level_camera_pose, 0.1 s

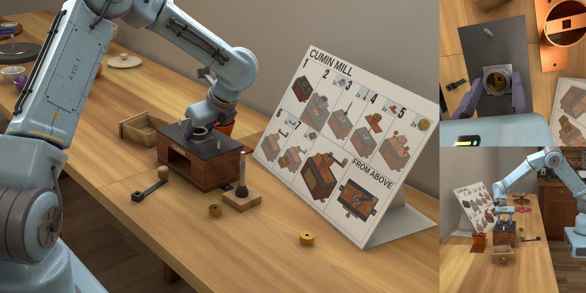R -24 568 1212, -32 87 38, 75 -2 67, 51. Base. Camera 672, 0 45 89, 100 -1 0
R494642553468587538575498567051 B500500500

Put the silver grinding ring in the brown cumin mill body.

R495636551467587538575500566053
